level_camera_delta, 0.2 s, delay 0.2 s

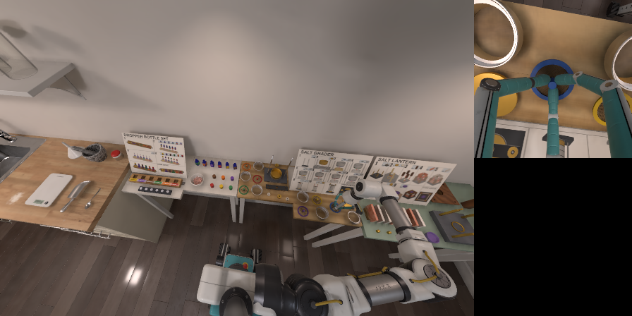R 620 1000 314, 0 100 0, -88 0 47, 8, tips 0 -11 199, 8 5 199, -10 6 199. Base. Camera 1876, -1 82 57, 100 1 0

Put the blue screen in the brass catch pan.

R492480504500500500492t500511496i485491493m515491493 B500500500
